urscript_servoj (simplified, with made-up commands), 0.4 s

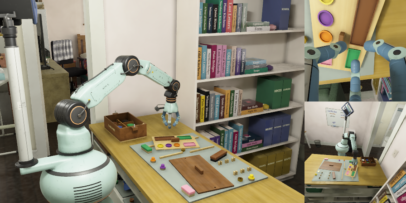R joints 72 55 65 11 57 -43, 202 -619 924, 7 -1 -100, 82 -57 6, 34, tips 0 -25 146, 22 12 147, -22 13 146. Torso joints 304. Base. Camera -1361 248 1586, 87 -41 -28, -43 -90 -1
servoj([1.2627, 0.9631, 1.1324, 0.1911, 0.9937, -0.7554])
rq_move(193)
set_thumb([0.000, -0.025, 0.146])
set_index([0.022, 0.012, 0.147])
set_middle([-0.022, 0.013, 0.146])
set_torso([0.304])
set_base([0.000, 0.000, 0.0000])

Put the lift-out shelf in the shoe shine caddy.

servoj([1.3082, 1.0238, 1.0893, 0.2099, 0.9810, -1.0824])
set_thumb([0.000, -0.026, 0.146])
